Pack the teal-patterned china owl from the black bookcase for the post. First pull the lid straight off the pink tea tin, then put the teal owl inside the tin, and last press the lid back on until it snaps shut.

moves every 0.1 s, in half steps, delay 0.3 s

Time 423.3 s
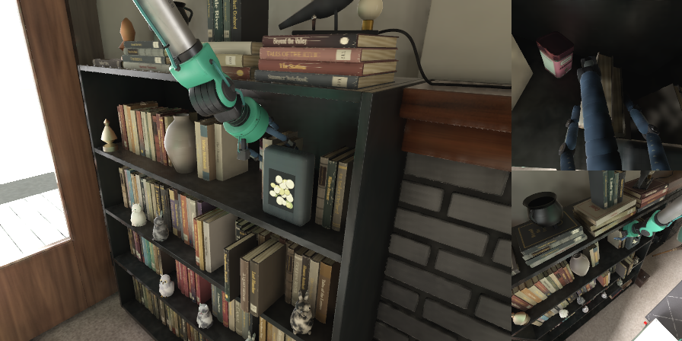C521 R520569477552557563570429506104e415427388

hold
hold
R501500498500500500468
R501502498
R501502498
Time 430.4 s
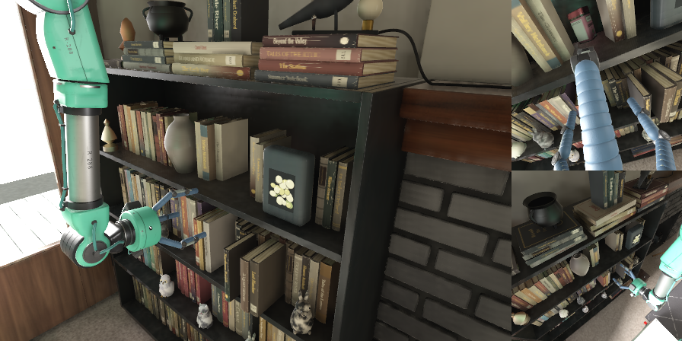C521 R458617459564513576575466443128e416480408

R482594520516502516500
R485582519516502513500
R489568517512502511500
R491556513509500509500
R492542510507500508500
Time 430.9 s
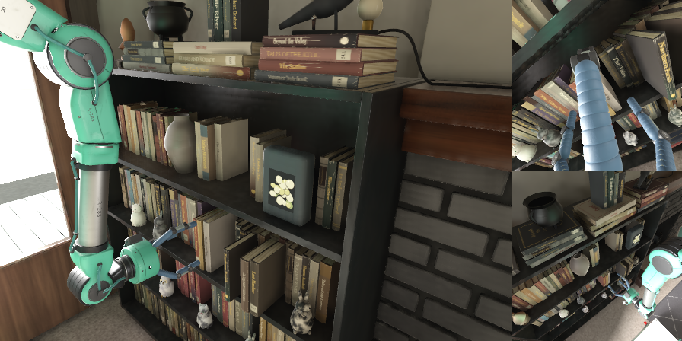C521 R453644465564508576576488436128e415511419

R495522504e499520513
hold
hold
hold
R518500517
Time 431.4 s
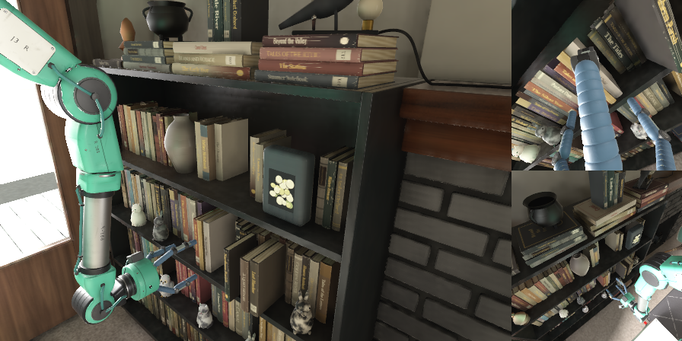C521 R451657468565505576576500435128e412527423

R535502535
R540502543
R536500538
R534500537
R533500536
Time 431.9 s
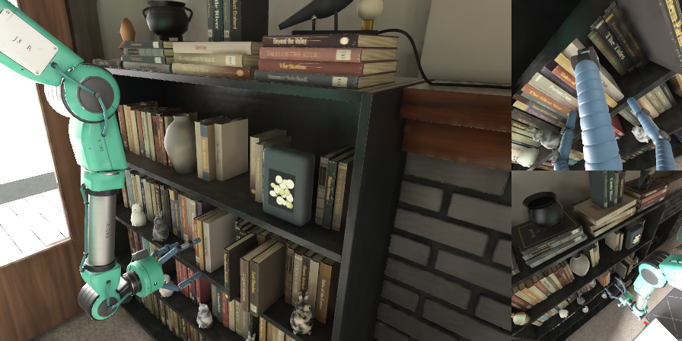C521 R455658472565506576576500435128e414526424

R531498535
R528498531
R527498531
R521500525499500502464
R510500515
